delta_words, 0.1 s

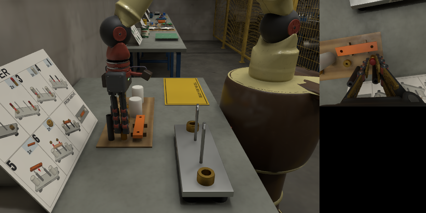R -114 355 654, 0 100 0, -11 0 -99, 18. Camera 410, 0 41 91, 100 0 0

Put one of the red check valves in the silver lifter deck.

R right 6 up 32 near 7 tipaway 0 close 8
